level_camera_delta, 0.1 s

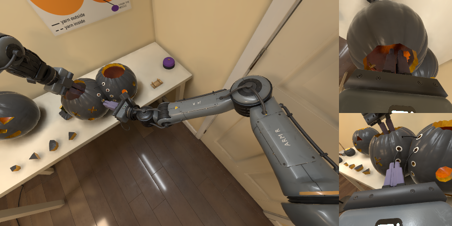R -278 508 306, -91 17 37, 38 0 93, 1. L -399 482 357, 23 95 20, 20 -25 95, 10. Base. Camera 630, 0 89 46, 100 0 0

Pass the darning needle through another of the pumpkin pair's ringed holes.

R504482494498503494499 L500500500 B500500500
